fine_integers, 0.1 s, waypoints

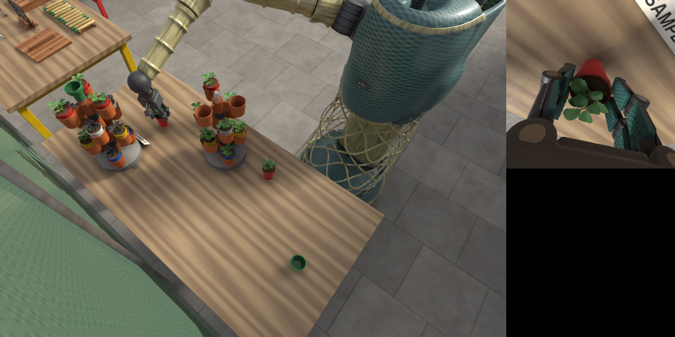R 831 -562 92, -14 -10 -99, 59 -81 0, 52. Base. Camera 1063 400 1129, -32 -39 -86, -78 63 0
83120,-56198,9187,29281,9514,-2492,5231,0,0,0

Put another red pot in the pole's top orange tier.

83130,-56111,12877,29270,9515,-2492,5149,-2,1,-1
